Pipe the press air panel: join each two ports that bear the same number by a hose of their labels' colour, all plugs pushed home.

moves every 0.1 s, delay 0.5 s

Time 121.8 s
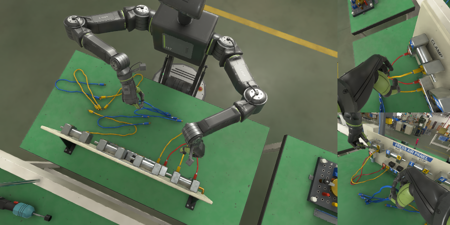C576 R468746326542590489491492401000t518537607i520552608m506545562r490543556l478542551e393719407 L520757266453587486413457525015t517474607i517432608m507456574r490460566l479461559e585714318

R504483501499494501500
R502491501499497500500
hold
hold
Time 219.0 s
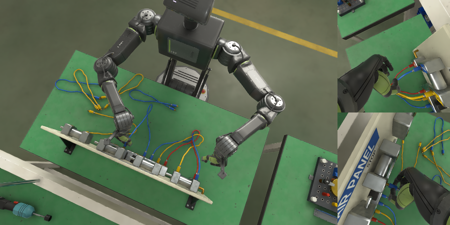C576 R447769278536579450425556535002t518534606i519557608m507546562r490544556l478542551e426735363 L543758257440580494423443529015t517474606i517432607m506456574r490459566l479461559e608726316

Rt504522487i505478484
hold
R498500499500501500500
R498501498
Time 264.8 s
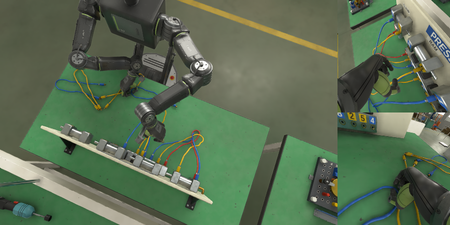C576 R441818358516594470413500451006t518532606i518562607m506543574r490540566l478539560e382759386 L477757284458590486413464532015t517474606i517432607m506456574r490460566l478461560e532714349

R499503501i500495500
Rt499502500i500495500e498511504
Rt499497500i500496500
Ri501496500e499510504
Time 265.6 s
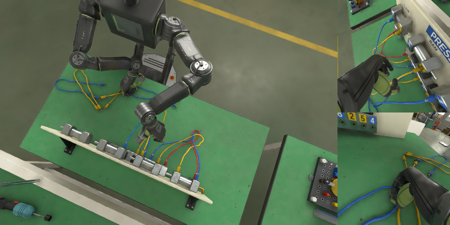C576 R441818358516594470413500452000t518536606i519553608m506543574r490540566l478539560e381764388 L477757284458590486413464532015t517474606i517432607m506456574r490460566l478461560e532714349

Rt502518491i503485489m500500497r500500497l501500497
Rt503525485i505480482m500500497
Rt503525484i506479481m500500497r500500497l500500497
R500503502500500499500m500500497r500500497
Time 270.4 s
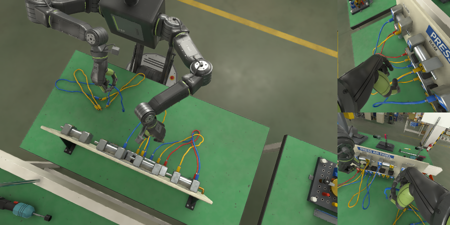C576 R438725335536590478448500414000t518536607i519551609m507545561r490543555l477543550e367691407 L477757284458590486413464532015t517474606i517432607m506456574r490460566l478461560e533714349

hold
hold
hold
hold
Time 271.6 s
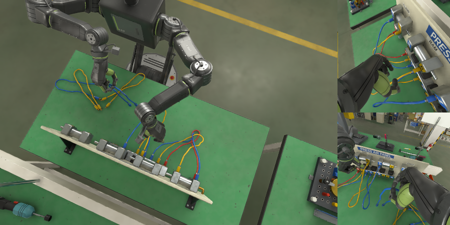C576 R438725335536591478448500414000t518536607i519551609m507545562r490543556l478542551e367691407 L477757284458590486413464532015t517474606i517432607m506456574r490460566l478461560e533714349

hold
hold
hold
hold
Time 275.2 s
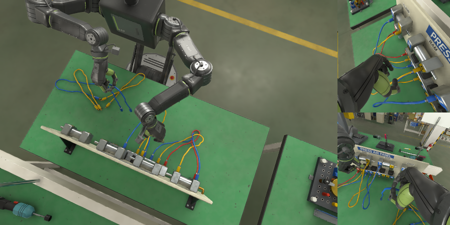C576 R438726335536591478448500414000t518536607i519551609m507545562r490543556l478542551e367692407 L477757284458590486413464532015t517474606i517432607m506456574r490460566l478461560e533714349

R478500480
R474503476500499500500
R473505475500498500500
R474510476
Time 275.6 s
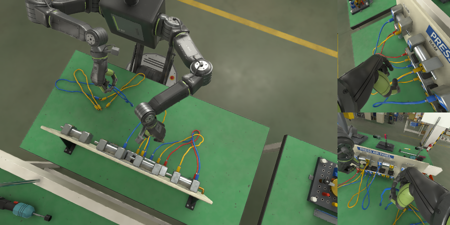C576 R436725334536591478448500414000t518536607i519551609m507545562r490543556l478542551e367692407 L477757284458590486413464532015t517474606i517432607m506456574r490460566l478461560e533714349

R477516479499499500500
R487525489
R496533498
R502537505500500499500e494512497
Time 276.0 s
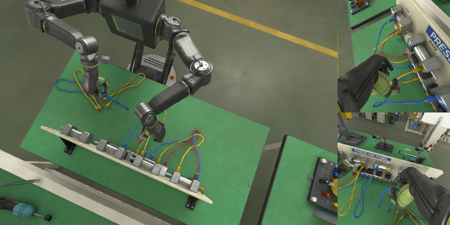C576 R426727324537591479450500413000t518536607i519551609m507545562r490543556l478542551e363697405 L476757284458590486413464532015t517474606i517432607m506456574r490460566l478461560e533714349

R506535510
R513529517
R519524523
R521521526
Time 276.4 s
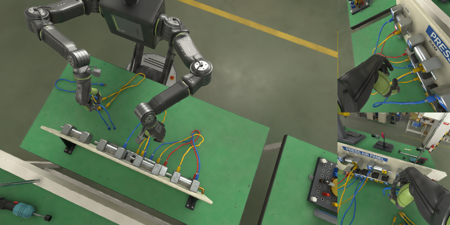C576 R420738317537591479451500413000t518536607i519551609m507545562r490543556l478542551e359704403 L477757284458590486413464532015t517474606i517432607m506456574r490460566l478461560e533714349

R522520527
R521521526
R520522525
R520523525
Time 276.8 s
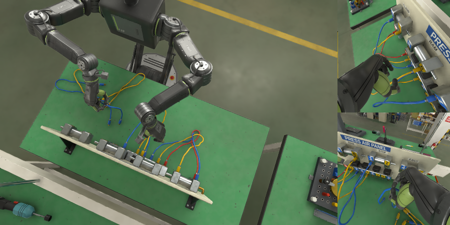C576 R425752323537590479451500413000t518536607i519551609m507545562r490543556l478542551e358707402 L477757284458590486413464532015t517474606i517432607m506456574r490460566l478461560e533714349

R520524524
R520524524
R519524524
R519524524
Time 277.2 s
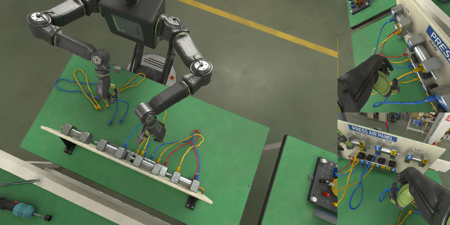C576 R435761334537590479451500413000t518536607i519551609m507545562r490543556l478542551e361708400 L477757284458590486413464532015t517474606i517432607m506456574r490460566l478461560e533714349

R519525523e519508487
R518526522
R518528522
R516529521501500500500e519522486
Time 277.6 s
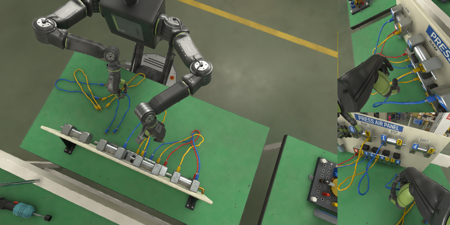C576 R444772344537590479451500413000t518536607i519551609m507545562r490543556l478542551e366711395 L477757284458590486413464532015t517474606i517432607m506456574r490460566l478461560e533714349

R515529520e515535486
R515530519500499500500e513547487
R515531518e513553490
R514531517e512553494 Le499502499
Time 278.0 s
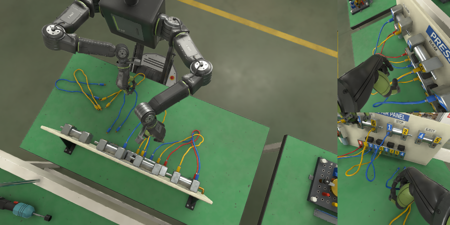C576 R452784353537590479451500413000t518536607i519551609m507545562r490543556l478542551e375716389 L477757284458590486413464532015t517474606i517432607m506456574r490460566l478461560e533714349

R514531516e512553498
R513530515e512553503
R510528513e508548506
R507520510499500499500e506536507
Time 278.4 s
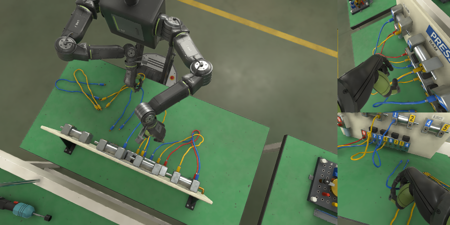C576 R459798361537591480452500412000t518536607i519551609m507545562r490543556l478542551e381734384 L477757284458590486413464532015t517474606i517432607m506456574r490460566l478461560e532714349

R504513507e504522505
R502506504e502511503
Re501502501
hold
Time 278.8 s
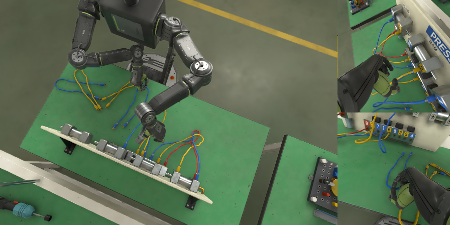C576 R464811367537591480452500413000t518536607i519551609m507545562r490543556l478542551e386757385 L477757284458590486413464532015t517474606i517432607m506456574r490460566l478461560e533714349

hold
Ri503487490e499504501
Rt501509495i502494493m500499503r500499502l500499501 L499498503
Rt500499498i499507497m500499506r500499503l500499503e499505502 L498495511
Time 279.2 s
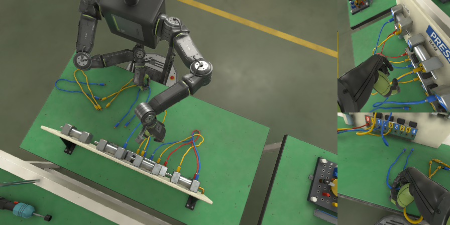C576 R466815369537590479452500413000t518535607i519551609m507545562r490543556l478542551e387763386 L477757284458590486413464532015t517474606i517432607m506456574r490460566l478461560e532714349

R499498501t499492500i498515499m499499509r500498508l501497506 L496493521499501499500
Rt500489502i498516500m499499505r500498508l501498507 L492493534497503498500
Ri499510501m500500502r500499505 L487496543495504497500
R500499502t500497500m500500502r500500502 L479504548494505496500
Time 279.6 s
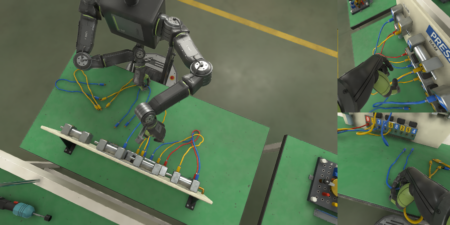C576 R466815369537590479452500413000t518536607i519551609m507545563r490543556l478541551e387764386 L477757284458590486413464532015t517474606i517432607m506456574r490460566l478461560e533714349

R500498502m500500504r500500501 L473514546493505495500e494495499
R499493501e500502501 L468524540493506495500e483496494
R498485500500501499500e498505502 L465531533493506496500e474500489
R494472499503508498500e499506502 L464537526493506496500e466504486
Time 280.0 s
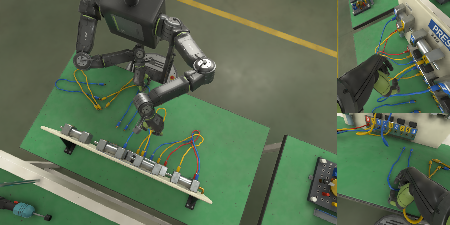C576 R466815369537591479452500412014t517526608i517567608m506544571r490541565l479539559e386764387 L473755297459590484413467537015t517474606i517432607m506456574r490460566l478461560e537713351

R487461498505515497500e501501500 L464540519493505496500
R474461496506519496500e490488498 L465542511493505497500
R460469493507521495500e476475499 L467544504493506497500
R450478494506521494500e462467503 L470547496492506497500
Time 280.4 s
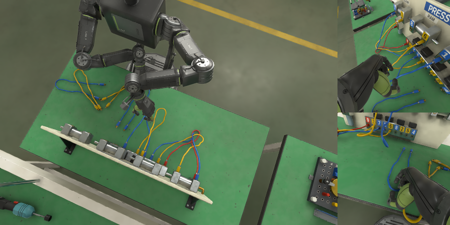C576 R465812369537590479451500413014t517526607i518568608m506544574r490541566l479539559e386765387 L460765314464590477415478547015t517474606i517432607m506456574r490460566l478461560e530711349

R445484497506522494500e455464508 L473548491492505497500
R444487499506522493500e454461514 L480547492493505497500
R445488500505522493500e452461520 L487543494493505497500
R445489501505522493500e453461527 L494533497495503498500e486515498
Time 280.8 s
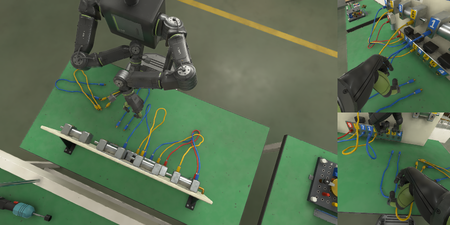C576 R455797366537590478430511429014t517526607i518568608m506544574r490541566l479539559e381761387 L446784318467589470418488556015t517474606i517432607m506456574r490460566l478461560e512716342

R444489500504522492500e454463534 L498521499497501500500e491514499
R445489498503522492500e456478539 L500510500e498512498
R446489495503521492500e461493540 Le501505499
R446490493502521492500
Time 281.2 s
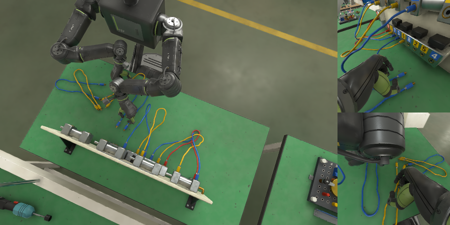C576 R431791365539588472413524457014t517526607i518568608m506544574r490541566l479539559e361745393 L436805315468587463422498563015t517474606i517432607m506456574r490460566l478461560e497728340

R446490491501521491500 L501499501
R446489490500522491500
R448489489500522492500
R451490489499520493500
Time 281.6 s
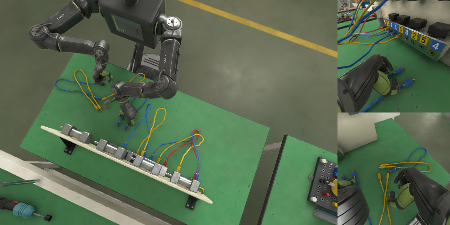C576 R407787363539585464408537488014t517526607i518568608m506544574r490541566l479539559e342735408 L435811314468586461423500564015t517474606i517432607m506456574r490460566l478461560e495732339

R457491490499517493500
R468492492499512495500
R480494495499507498500
R491497498
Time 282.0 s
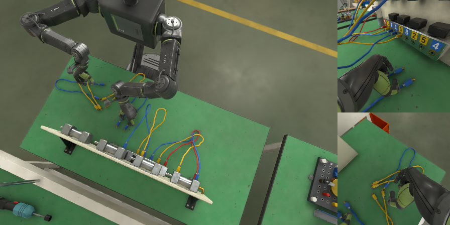C576 R383782359536580452415550518014t517526607i518568608m506544574r490541566l479539559e331736425 L435811314468586461423500564015t517474606i517432607m506456574r490460566l478461560e495732339

R498498500
hold
hold
hold
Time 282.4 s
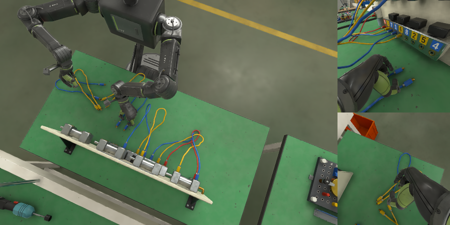C576 R367779355533576444424556532014t517526607i518568608m506544574r490541566l479539559e327736432 L435811314468587461423500564015t517474606i517432607m506456574r490460566l478461560e495732339

R502499500
R503499500 L502499500
R503499500
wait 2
R501499501
L501500500
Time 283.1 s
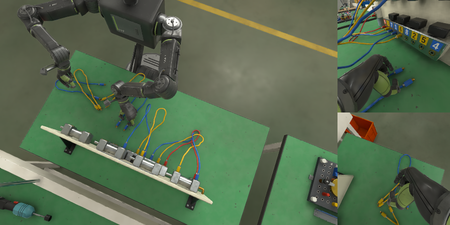C576 R367779354532576444424556532014t517526607i518568608m506544574r490541566l479539559e327736432 L435811314468586461423500563015t517474606i517432607m506456574r490460566l478461560e495732339

L502501494502497499500
L504502488504494497500
L504503486505493497500
L504505487505493498500
L503509491503495499500
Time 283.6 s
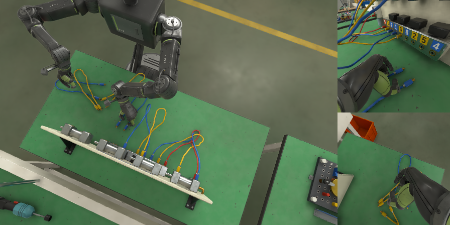C576 R367779354532576444424556532014t517526607i518568608m506544574r490541566l479539559e327736432 L436811314468586461423500564015t517474606i517432607m506456574r490460566l478461560e495732339

L502512497502498500500
L503510500500500500500
L504505498498500499500
L504501499
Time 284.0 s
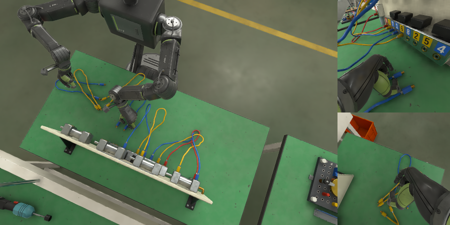C576 R367779354532576444424556532014t517526607i518568608m506544574r490541566l479539559e327736432 L437813308475590465417499556015t517474606i517432607m506456574r490460566l478461560e494734339

L503501500500500499500
Lt500500501
hold
Lt500496501i500504501
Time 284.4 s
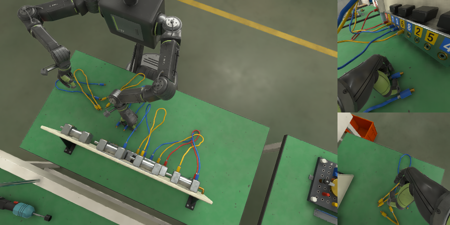C576 R367779354532576444424556532014t517526607i518568608m506544574r490541566l479539559e327736432 L438817307476590465416499554014t517474606i517433607m506456574r490460566l478461560e493736339

L501501501t500495500
L499502502i500505500
Li501505500
Li501505500
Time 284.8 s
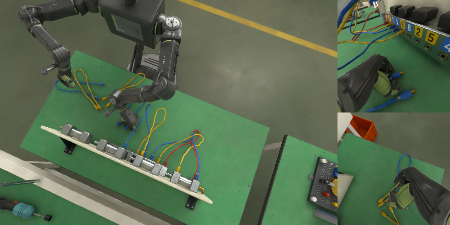C576 R367779354532576444424556532014t517526607i518568608m506544574r490541566l479539559e327736432 L438817307477591465416500554014t517474606i517433607m506456574r490460566l478461560e493736339

L501502501t500499500i501505500
Lt500498501i500505501
L501502501t500497501i500502501
Lt501493497i501506496m500500499r500500499l501499499
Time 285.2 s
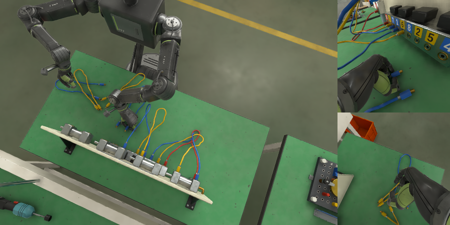C576 R367779354532576444424556532014t517526607i518568608m506544574r490541566l479539559e327736432 L438817307477591464416500554007t518469606i518438608m506456574r490460566l478461560e493737339

Lt502484491i503514490m500500497r500500497l501500497
Lt503477485i505521484l501500497
Lt502479487i504520486m500500497r500500497l501500497
Lt502478487i505521486m500500497r500500497l501500497
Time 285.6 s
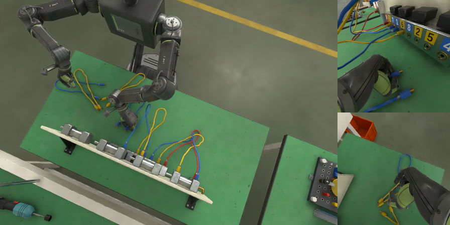C576 R367779354532576444424556532014t517526607i518568608m506544574r490541566l479539559e327736432 L438817307477591464416500554004t518468606i518442608m506456574r490460566l478461560e493736339

Lm500500497
L501500501m500500497r500500497l500500498
L501495501
L501487500499500500500m500500497r500499497l500499498
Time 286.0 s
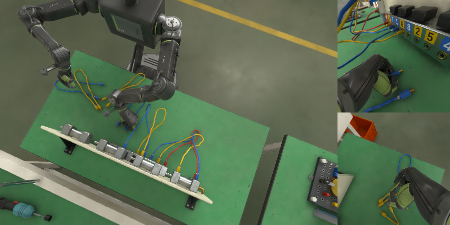C576 R367779354532576444424556532014t517526607i518568608m506544574r490541566l479539559e327736432 L438817307477591464416500554000t518465605i519443606m506456571r490460563l479461557e493737339

L502473498496498497500t503480487i505520486m500500497l500499498
L505464496493495495500t502484491i504517490m500500497r500499497l500499498
L515470486491493493500t501489494i503513493m500500497l500499498
L526482474490493492500t501491495i502511494m500499498r500499498
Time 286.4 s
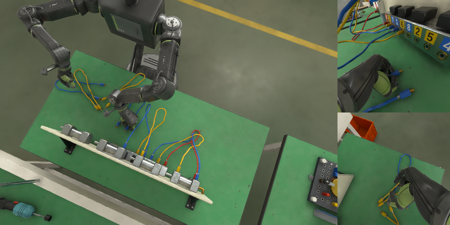C576 R367779354532576444424556532014t517526607i518568608m506544574r490541566l479539559e327736432 L438817307477591465416500554000t518465605i519443607m507456567r490460560l479461554e493736339

L530493468491493492500l500499499
L527501469492494493500r499498500l500499500
L519504477494496495500
L509503486497498497500t501489494i503512493
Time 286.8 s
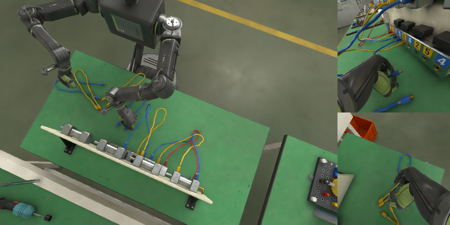C576 R367779354532576444424556532014t517526607i518568608m506544574r490541566l479539559e327736432 L441805303486588455413510548000t518465606i518443608m507456563r490459556l478459551e492730340

L503501493t501490495
L500500497i502511494
hold
hold
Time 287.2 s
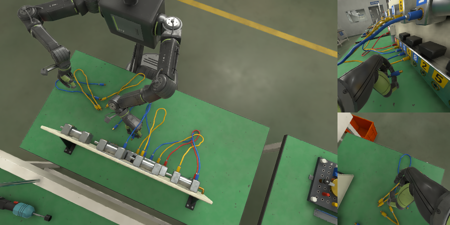C576 R367779354532576444424556532014t517526607i518568608m506544574r490541566l479539559e327736432 L452804290499583445411525539001t518465606i518443608m507455562r490458556l478458551e493731340

hold
L498500494
L496500486
L494500484501500499500
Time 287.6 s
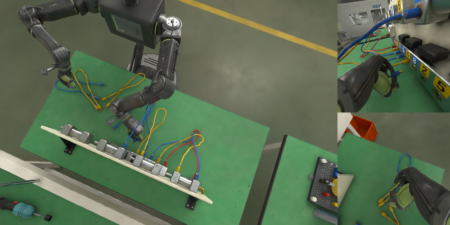C576 R367779354532576444424556532014t517526607i518568608m506544574r490541566l479539559e327736432 L453805288500583444411526538001t518465606i518443608m507455562r490457556l478458551e492732340

L494499485
L495499487
L497499490
L498499492
L498498493
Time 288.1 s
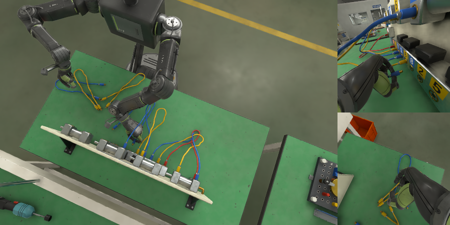C576 R367779354532576444424556532014t517526607i518568608m506544574r490541566l479539559e327736432 L451805284500583444411526538001t518465606i518443608m507455562r490457556l478458551e490734340

L498498496t501489495i502512493
Lt502487493i503514491
Lt503485491i503516489
Lt503483490i502518488
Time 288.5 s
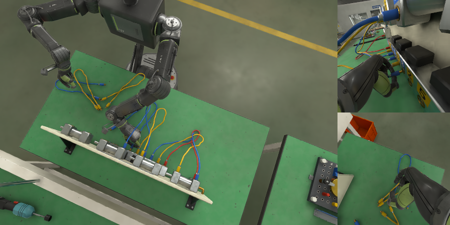C576 R367779354532576444424556532014t517526607i518568608m506544574r490541566l479539559e327736432 L449805278501584445411526538001t518465606i518443608m507455562r490457556l478458551e487735340

Lt504480488i504520486
Lt504478487i505521485
L499497498
L496496496499499501500
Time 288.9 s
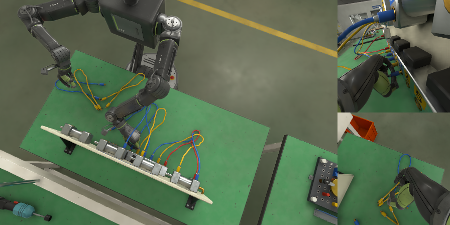C576 R367779354532576444424556532014t517526607i518568608m506544574r490541566l479539559e328736432 L449805277501584445411526538001t517465605i520443607m507455562r490457556l478458551e486736340

L494495494499497501500
L493495493499496501500e491509502
L492496491499497501500e491510502
L492497490498498500500e489508504
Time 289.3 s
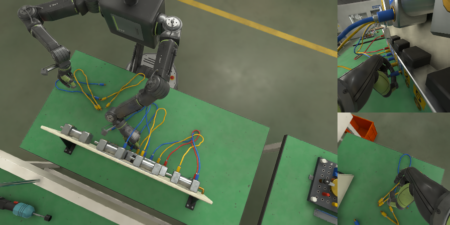C576 R367779354532576444424556532014t517526607i518568608m506544574r490541566l479539559e327736432 L449805277501584445411526538001t516465605i519443607m507455562r490457556l478458551e486736340

L492497489498498500500e486508503
L492497488499498501500
L492497488499499501500
hold
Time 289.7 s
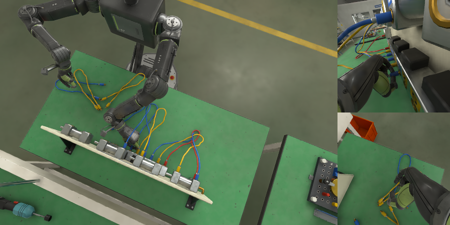C576 R368779355532576444424556532014t517526607i518568608m506544574r490541566l479539559e328736432 L448805276503583445409526533000t514464605i518442607m507455562r490457556l478458551e484739341

hold
hold
L493495493
L493494496
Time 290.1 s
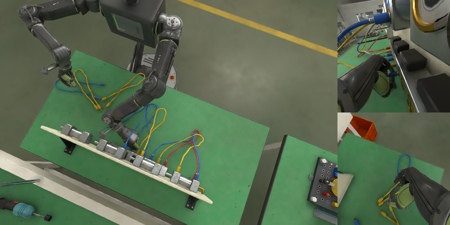C576 R368779355532576444424556532014t517526607i518568608m506544574r490541566l479539559e328736432 L447805275505583444408526529000t511463604i518442607m507455562r490457556l478458551e481741342

L492494495
L492495495t509479487i505524483
hold
L492495494
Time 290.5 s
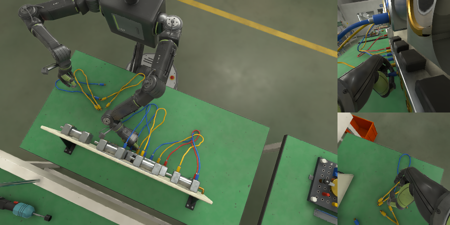C576 R368779355532576444424556532014t517526607i518568608m506544574r490541566l479539559e328736432 L447804275505582444408526529000t510463604i518442608m507455562r490457556l478458551e481741342

L493497493
L495498493
hold
hold
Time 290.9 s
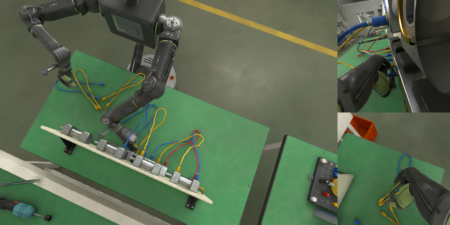C576 R368779354532576444424556532014t517526607i518568608m506544574r490541566l479539559e328736432 L446804275506583444408526529000t511463604i518442608m507455562r490457556l478458551e481740342

hold
L497498497500505500500
L499498501501508500500
L501498504502507500500
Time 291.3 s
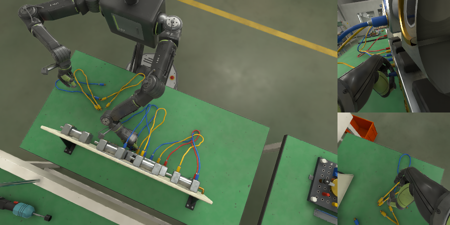C576 R368779355532576444424556532014t517526607i518568608m506544574r490541566l479539559e328736432 L446804275506582444408526529000t511463604i518442608m507455562r490457556l478458551e480741342

L501498504501505499500t508478486i505525482
L500498504
L499498504500502500500
hold
hold
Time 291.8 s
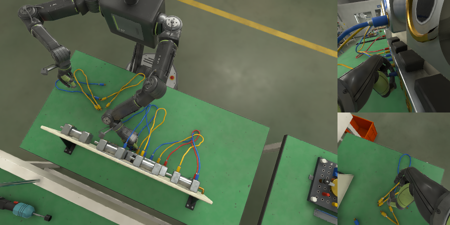C576 R367779354532576444424556532014t517526607i518568608m506544574r490541566l479539559e327736432 L447804275502583444410526535000t513463605i519442609m507455562r490457556l478458551e485738340

L500499501
L501499500500500500500t505484492i503518487m500500503r500501502l500501501
Lt504498498i501503495m500501506r500501504l501502505
L501498501t503508502i499492499m500502509r500502508l501503506
